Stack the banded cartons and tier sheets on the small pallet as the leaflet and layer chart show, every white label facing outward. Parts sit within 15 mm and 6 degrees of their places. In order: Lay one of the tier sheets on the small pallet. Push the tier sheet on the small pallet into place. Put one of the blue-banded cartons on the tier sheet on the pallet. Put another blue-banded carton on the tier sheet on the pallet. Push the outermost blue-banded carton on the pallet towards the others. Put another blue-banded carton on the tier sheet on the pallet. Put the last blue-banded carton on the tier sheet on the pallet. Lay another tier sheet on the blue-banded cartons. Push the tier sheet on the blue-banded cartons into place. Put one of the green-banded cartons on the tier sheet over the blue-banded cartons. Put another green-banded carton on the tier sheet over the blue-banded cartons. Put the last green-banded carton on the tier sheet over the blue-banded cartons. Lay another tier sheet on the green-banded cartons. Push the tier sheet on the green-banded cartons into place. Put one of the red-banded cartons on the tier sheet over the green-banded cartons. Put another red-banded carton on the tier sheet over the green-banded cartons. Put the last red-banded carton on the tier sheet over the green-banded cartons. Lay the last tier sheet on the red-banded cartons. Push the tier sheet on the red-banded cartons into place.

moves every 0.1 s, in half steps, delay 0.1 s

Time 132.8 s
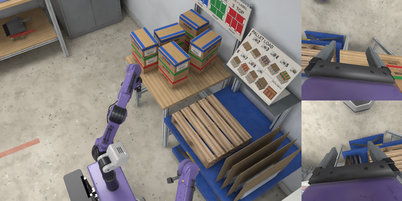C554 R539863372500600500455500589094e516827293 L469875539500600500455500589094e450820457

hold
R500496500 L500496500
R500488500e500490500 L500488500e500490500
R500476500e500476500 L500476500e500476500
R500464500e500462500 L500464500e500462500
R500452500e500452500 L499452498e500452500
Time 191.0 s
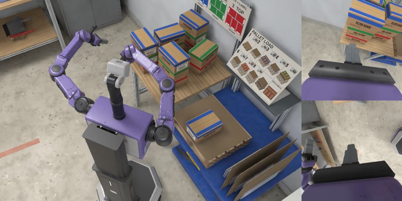C554 R440850584467587538558550435000e515813502 L403849635564561547562496422000e346819527

B500500572
R502500499 B500500565
B500500555
L504500500 B500500542
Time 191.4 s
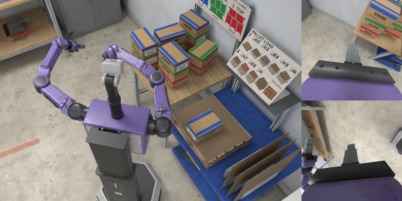C554 R415849580461587532568550446000e504813512 L370849624555561557575496434000e334819511

R504500500 B500500527
L505500502 B500500512
R507500501 L508500503 B505500496
B516500479
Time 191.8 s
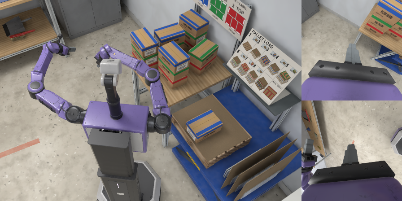C554 R406849578460587529571550451000e498813517 L358848619551561561579496438000e328819502

B529499462
R507504512 L509506511 B540498447
B549497435
R509502505 B556496429
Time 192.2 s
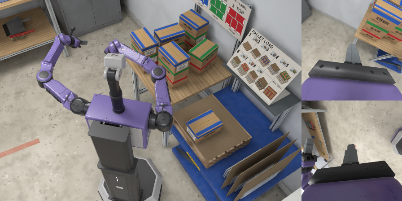C554 R429850598464587534564550441000e512813524 L387849644559561553570496428000e341819532

L506498500 B560496425
R506498498501502502500 B560496425
B557496428
B551497435
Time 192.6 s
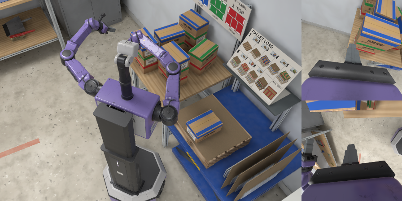C554 R470850622472586542549550429000e535813532 L439849676568561540553496415000e369819576

R498498496 B542498447
L496494495 B531499461
R491496493 L491494495 B519499476
hold
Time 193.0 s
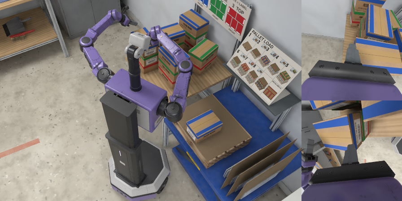C554 R495850631476586545540550423000e548813534 L471849689573561531542496409000e389819598

R491496495499498498500 L490496496
L491496495
R497498499
hold
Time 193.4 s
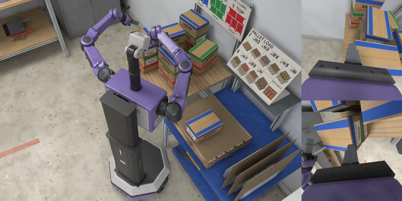C554 R493849631477587544541550424000e548813534 L469848689573561531542496409000e389819598

hold
hold
hold
hold
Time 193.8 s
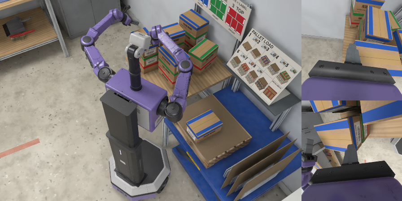C554 R494849631477587544541550424000e548813534 L470849689573561531542496409000e389819598

hold
hold
R505510502 L505510502
R509522505 L509522505
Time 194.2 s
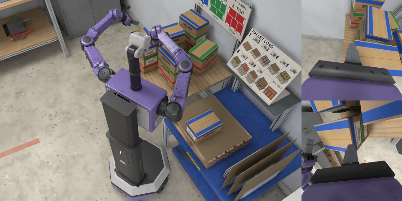C554 R494850631477587544541550424000e548813534 L470849689573561531542496409000e389819598

R513546510 L515546509
R514566514500502500500 L518566512500502500500
R510576513 L518576508
R505572511 L513572499
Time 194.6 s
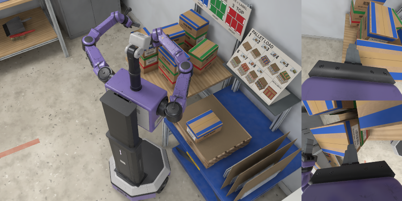C554 R496859633477587544540550423000e549818535 L473858691573561531541496409000e392821600

R499554509 L508552492
R495532509 L504532488
R492514512 L508514484
R490504517 L512506478
